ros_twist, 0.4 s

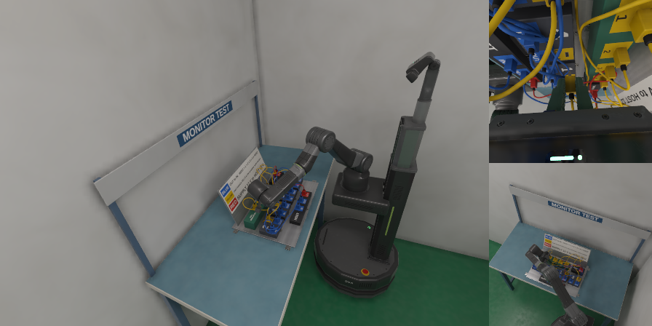R 430 414 113, 0 -69 -73, 100 0 0, 15. Base. Camera 39 1271 920, 45 -72 -52, -88 -45 -13

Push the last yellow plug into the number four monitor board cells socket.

twist: {linear: {x: 0.017, y: 0.008, z: -0.086}, angular: {x: 0.00, y: 0.00, z: 0.00}}
gripper: {position: 0.000}
cmd_vel: {linear: {x: 0.000, y: 0.000}, angular: {z: 0.000}}
